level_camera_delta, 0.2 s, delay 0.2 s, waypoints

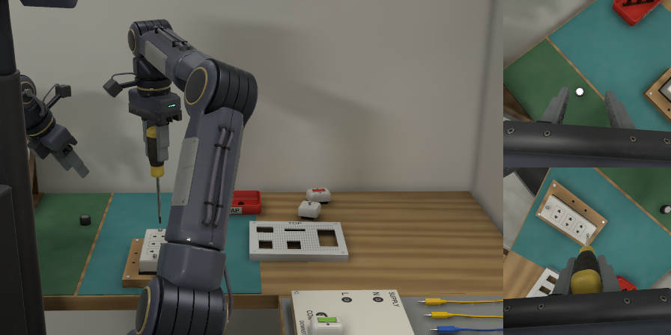R -183 509 1436, 1 100 0, -67 0 74, 29. L -372 583 1549, 39 84 38, 70 0 -71, 50. Base. Camera 726, 0 35 94, 100 0 0

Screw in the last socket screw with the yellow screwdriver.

R498493479499423500471 L500500501500499500500 B500500500
